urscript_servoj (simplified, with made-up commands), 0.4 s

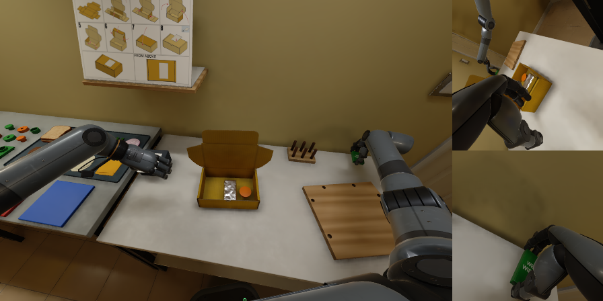R joints 29 52 2 38 46 -45 -3, 567 -722 866, 2 -2 -100, 87 -49 3, 65, tips 17 4 124, 27 86 125, 6 86 124, -16 86 121. L joints 35 71 -37 112 108 -64 -83, 522 187 978, 32 -13 -94, 37 93 0, 60, tips 16 -8 124, 27 -85 124, 6 -85 125, -16 -85 121. Torso joints 711. Base. Camera 129 -12 1467, 68 -10 -72, -15 -99 0
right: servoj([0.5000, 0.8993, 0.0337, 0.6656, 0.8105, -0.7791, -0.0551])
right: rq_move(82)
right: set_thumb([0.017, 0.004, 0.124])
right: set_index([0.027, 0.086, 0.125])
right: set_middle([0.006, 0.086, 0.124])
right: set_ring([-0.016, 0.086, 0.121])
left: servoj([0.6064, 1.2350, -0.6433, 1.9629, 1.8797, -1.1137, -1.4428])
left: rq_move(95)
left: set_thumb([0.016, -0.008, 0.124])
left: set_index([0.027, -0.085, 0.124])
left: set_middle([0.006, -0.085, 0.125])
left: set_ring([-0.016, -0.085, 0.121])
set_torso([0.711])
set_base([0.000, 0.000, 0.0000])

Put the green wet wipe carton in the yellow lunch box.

right: servoj([0.5241, 0.8885, 0.0266, 0.6149, 0.8182, -0.7539, -0.0827])
right: rq_move(122)
right: set_thumb([0.017, 0.015, 0.124])
right: set_index([0.027, 0.080, 0.125])
right: set_middle([0.006, 0.083, 0.124])
right: set_ring([-0.016, 0.084, 0.121])
left: servoj([0.5990, 1.2250, -0.6541, 1.9525, 1.8698, -1.1057, -1.4550])
left: rq_move(93)
set_torso([0.754])
